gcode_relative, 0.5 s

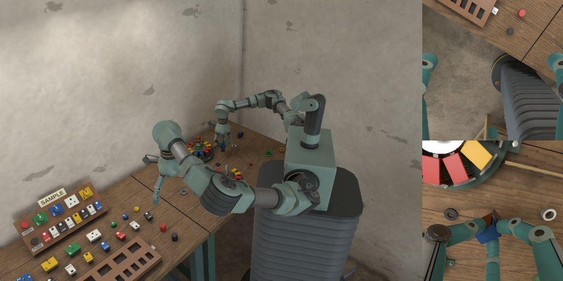R 457 -477 91, 0 0 -100, -74 -67 0, 18, tips 0 -19 146, 12 7 145, -16 9 146. L 489 261 381, 0 0 -100, 50 -86 0, 142, tips 0 82 147, 71 -41 147, -71 -41 147. Base. Camera 145 1078 1159, 20 -81 -55, -97 -23 -2

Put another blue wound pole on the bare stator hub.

T1 G91 G1 X-23.4 Y119.8 Z20.6 A0.2 B-0.1 C11.5 S2.7
T2 G91 G1 X0.3 Y0.4 Z-0.2
